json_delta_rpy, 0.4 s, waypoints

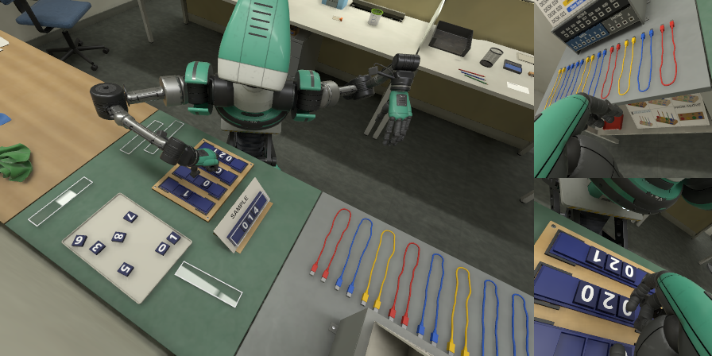R 394 -163 57, -1 -3 -100, -71 71 -2, 25, tips 16 19 107, 16 74 108, 7 43 74, -10 41 64, -21 38 58. L 301 459 215, 0 0 -100, -100 0 0, 96, tips 15 12 123, 21 -106 124, 4 -106 125, -13 -107 122, -28 -104 102. Base. Camera 973 -14 821, -59 8 -81, 1 100 9

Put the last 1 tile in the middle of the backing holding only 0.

{"right": {"position": {"x": 111.8, "y": -33.5, "z": 4.9}, "rotation": {"roll": 0.5, "pitch": -0.5, "yaw": -36.9}, "thumb": {"thumb_x": 0.0, "thumb_y": 0.1, "thumb_z": 0.0}, "index": {"index_x": -0.3, "index_y": -0.2, "index_z": -0.1}, "middle": {"middle_x": 0.0, "middle_y": 0.1, "middle_z": -0.4}, "ring": {"ring_x": 0.0, "ring_y": -1.0, "ring_z": 1.0}, "little": {"little_x": 0.0, "little_y": 1.0, "little_z": 1.0}}, "left": {"position": {"x": 0.1, "y": -0.2, "z": -0.1}}, "base": {"forward": 0.1, "left": 0.0, "turn_left": 0.0}}
